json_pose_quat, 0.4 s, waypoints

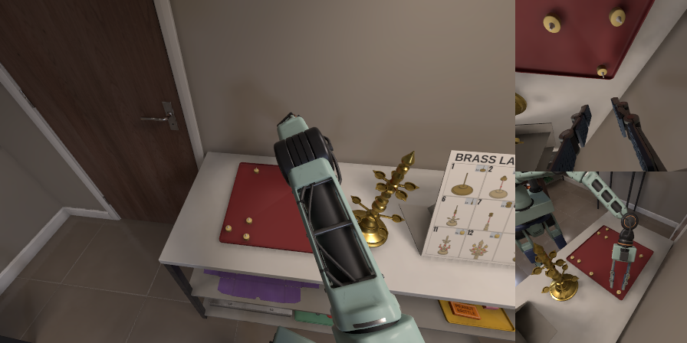R 743 170 112, 44 -48 -76, 73 68 -1, 41. Camera -4 166 727, 66 27 -70, 38 -93 0
{"arm": {"position": [0.743, 0.170, 0.112], "rotation": [0.319, 0.371, 0.861, -0.142], "gripper": 0.041}}

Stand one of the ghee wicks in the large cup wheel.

{"arm": {"position": [0.754, 0.183, 0.060], "rotation": [0.363, 0.288, 0.878, -0.118]}}
